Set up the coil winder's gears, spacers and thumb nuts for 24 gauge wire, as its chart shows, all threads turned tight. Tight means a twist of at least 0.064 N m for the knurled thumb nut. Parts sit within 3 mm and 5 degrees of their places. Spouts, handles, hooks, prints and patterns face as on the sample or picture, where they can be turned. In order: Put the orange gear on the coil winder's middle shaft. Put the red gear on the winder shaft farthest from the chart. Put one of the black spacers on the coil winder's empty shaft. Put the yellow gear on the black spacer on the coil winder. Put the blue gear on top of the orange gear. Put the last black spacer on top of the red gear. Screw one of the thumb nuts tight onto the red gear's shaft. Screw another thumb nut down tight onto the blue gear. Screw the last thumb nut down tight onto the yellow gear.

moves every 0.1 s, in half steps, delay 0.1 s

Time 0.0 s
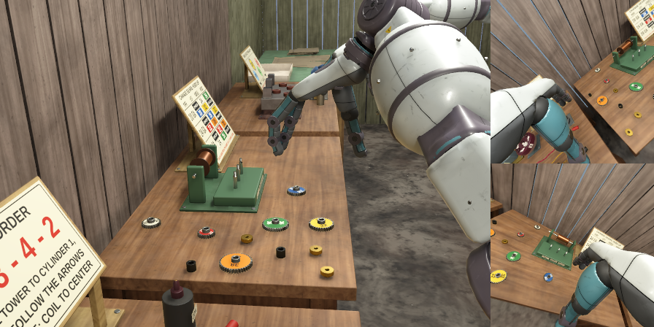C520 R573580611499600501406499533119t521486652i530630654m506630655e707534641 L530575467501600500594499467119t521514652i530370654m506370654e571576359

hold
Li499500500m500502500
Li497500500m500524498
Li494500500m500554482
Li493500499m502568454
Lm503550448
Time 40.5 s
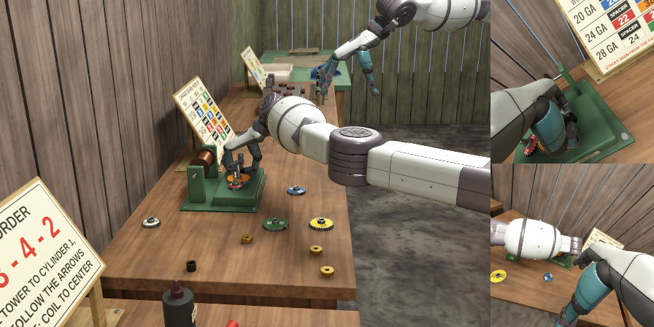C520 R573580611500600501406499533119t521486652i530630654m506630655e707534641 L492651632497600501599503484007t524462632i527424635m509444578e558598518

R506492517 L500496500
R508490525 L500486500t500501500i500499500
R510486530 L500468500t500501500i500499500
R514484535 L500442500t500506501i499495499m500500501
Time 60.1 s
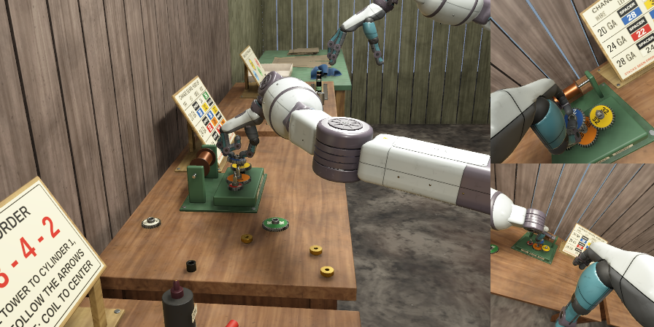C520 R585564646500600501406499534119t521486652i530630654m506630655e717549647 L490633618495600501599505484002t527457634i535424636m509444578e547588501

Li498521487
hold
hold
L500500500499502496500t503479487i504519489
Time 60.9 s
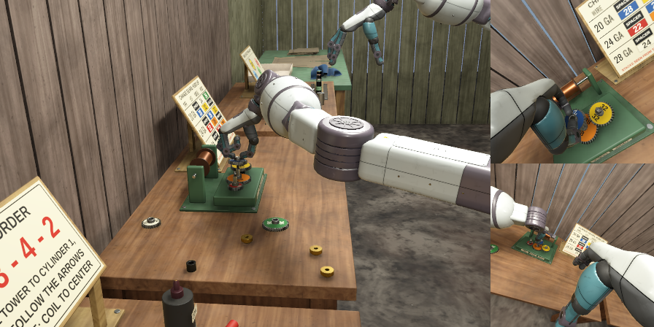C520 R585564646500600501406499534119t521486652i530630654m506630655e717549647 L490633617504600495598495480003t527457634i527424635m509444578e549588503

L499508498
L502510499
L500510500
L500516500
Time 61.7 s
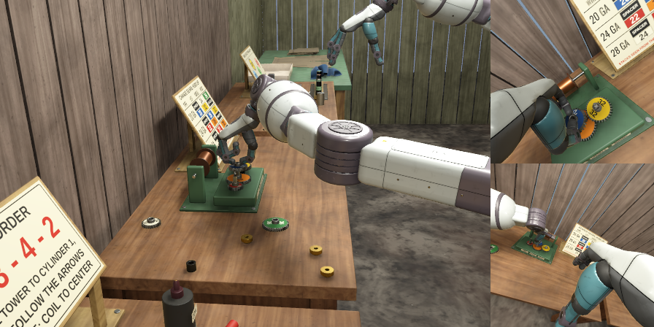C520 R585564646500600501406499534119t521486652i530630654m506630655e717549647 L490638617505600495598494479003t527457634i527424635m509444578e548590504

L500510500
L500514500
L502516499
L501514497
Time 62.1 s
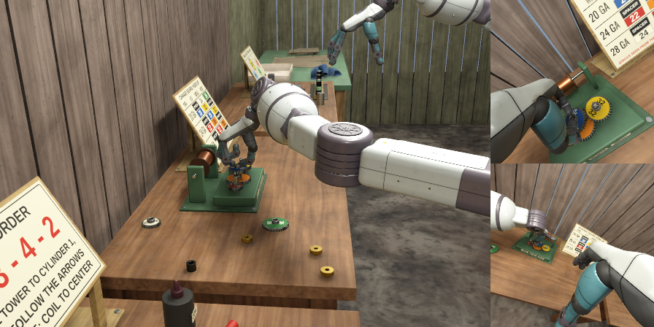C520 R585564646500600501406499534119t521486652i530630654m506630655e717549647 L490640617505600495598494479003t527457634i527424635m509444578e548592503

L501510497
L501510497t501479487
L501516497
L501518497
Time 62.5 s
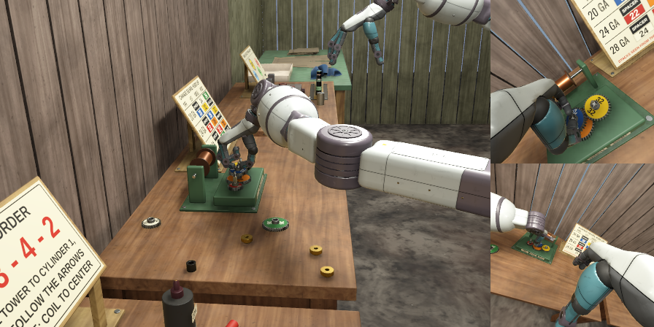C520 R585564646500600501406499534119t521486652i530630654m506630655e717549647 L490641617504600495598495479003t528457634i527424635m509444578e548593503

L500500500500500500500
hold
hold
hold
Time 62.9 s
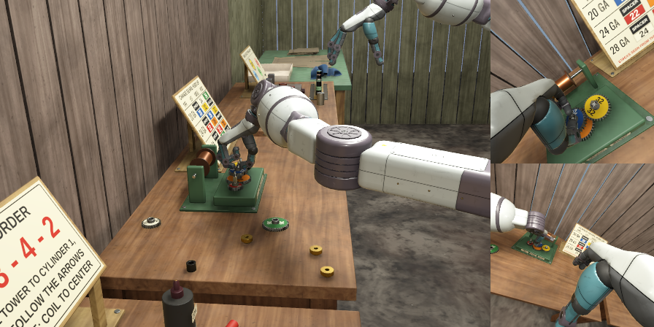C520 R585564646500600501406499534119t521486652i530630654m506630655e717549647 L490641617504600496598495479003t527457634i527424635m509444578e548593503

hold
hold
hold
L497498499500506500500
L497498499500510500500
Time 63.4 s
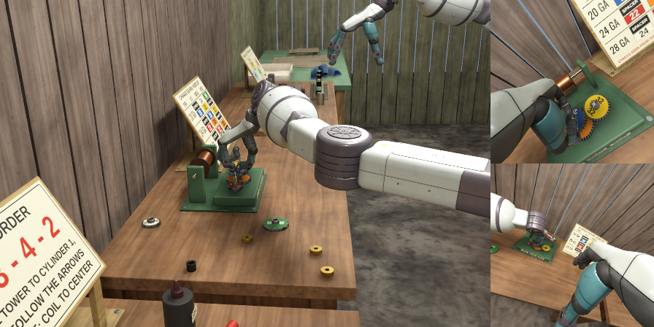C520 R585564646500600501406499534119t521486652i530630654m506630655e717549647 L490641617504600495597495477003t527457634i527424635m509444578e548593503

L497498499500512500500t500479487i504520489
L500500500500510500500
L500502500
L499506498
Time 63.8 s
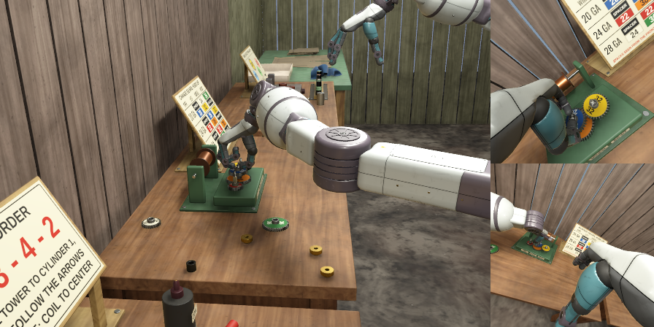C520 R585564646500600501406499534119t521486652i530630654m506630655e717549647 L490641617504600495596495472003t527457633i526424635m509444578e547594502

L499508498
L499508498
hold
hold
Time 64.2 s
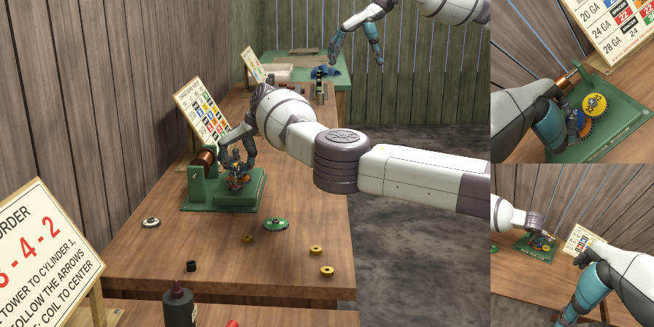C520 R585564646500600501406499534119t521486652i530630654m506630655e717549647 L490643617504600495596495472003t527457634i527424635m509444578e547594501

Lt500481489i504518490
L499502498t500491495i502509496
L499500498t500501500i499500500
L500500500i498499500
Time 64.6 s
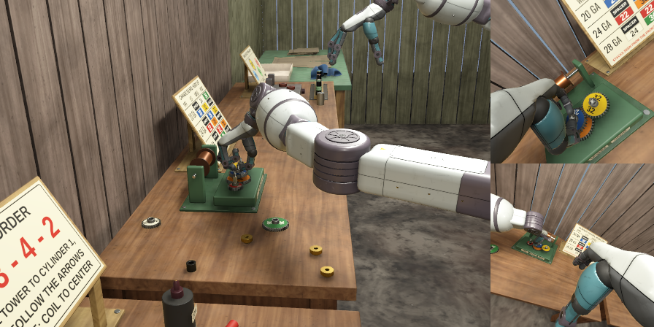C520 R585564646500600501406499534119t521486652i530630654m506630655e717549647 L490643617504600495596495472003t526457633i528424635m509444578e547594501

L500498500i499499500
L500492500t500502500i499498500
L500482500t500503500i499497500
L499470498t499507500i498494500m500501505
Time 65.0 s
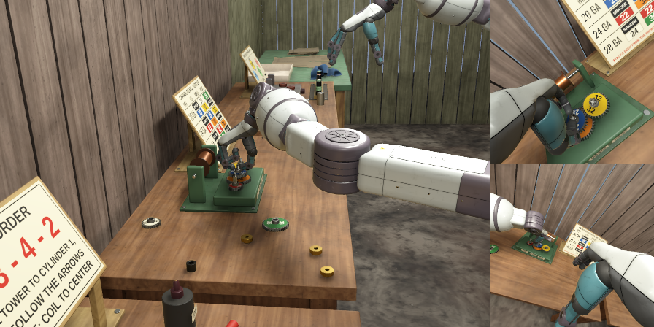C520 R585564646500600501406499534119t521486652i530630654m506630655e717549647 L490640617504600495596495472007t526460633i527421635m509444578e547594501

L498458486t499510502i499492500m500502509
L494452468t498510501i499492500m500501510e486470471
L483464436500498500500t498506500i499496500m500501509e471478438
L476480407500494500500m500500506e461486408
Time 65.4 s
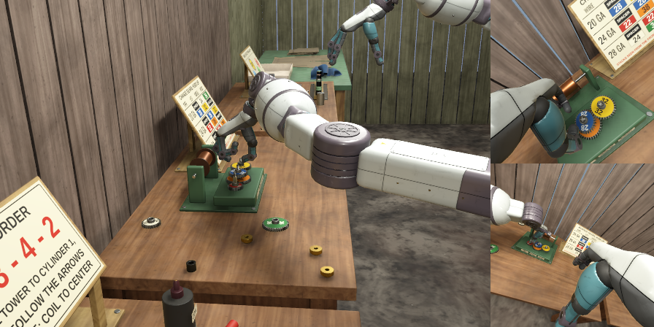C520 R585564646500600501406499534119t521486652i530630654m506630655e717549647 L488632607503600495596495473020t525470634i525413635m509446590e544589495

L470498392500492500500m500500504
L471506392502492499500t500501499
L472512391502490499500e468510397
L472514391500488500500e476504401
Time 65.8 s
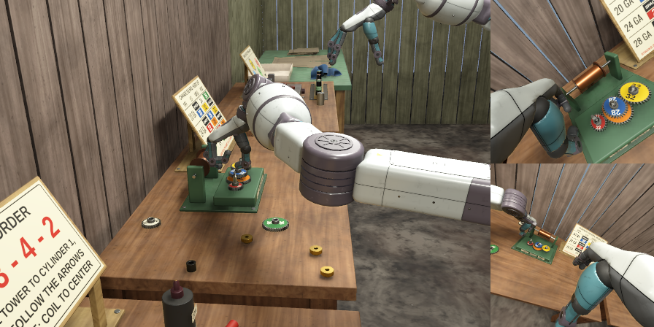C520 R585564646500600501406499534119t521486652i530630654m506630655e717550647 L482633587503600497598496478020t524470633i525413635m509446592e536590472

L473514393501486502500e481504405
L473514393501486502500
L473516393500486500500
L471516394500486500500e494510407
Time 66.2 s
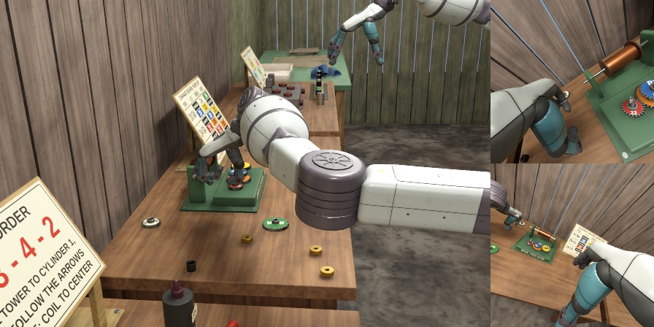C520 R585564646499600501406499534119t521486652i530630654m506630655e717549648 L477636565501600498599498488021t524470633i525413635m509446592e532592452

L472516396500486500500e499508408
L474514395501488502500e501508413
L474514395501488502500e505512412
L473514393503486501500e508510411
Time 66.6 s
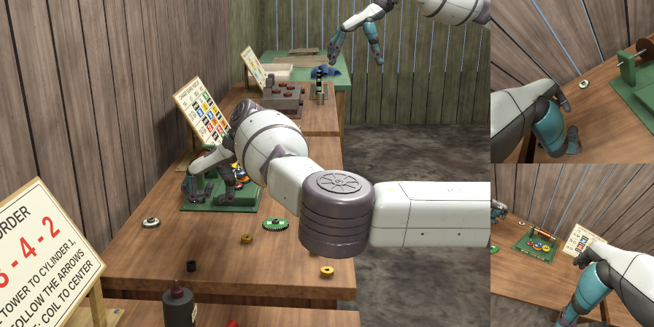C520 R585564646500600501406499534119t521486652i530630654m506630655e717549648 L471639542500600499600500497021t524471633i525413635m509446592e533594432

L473516393502486499500e512512414
L474518395500488500500e516510415
L472528397500490500500e517512423
L474536403500492500500
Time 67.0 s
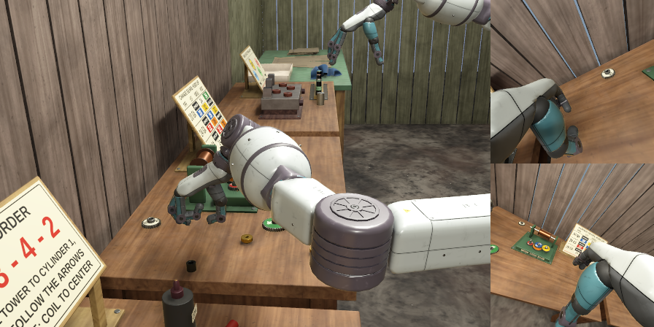C520 R585564646500600501406499534119t521486652i530630654m506630655e717549647 L466643520499600500600501506021t524471633i525413635m509446592e536596414

L480546420500494500500
L486550444500496500500
L492544469
L496534489
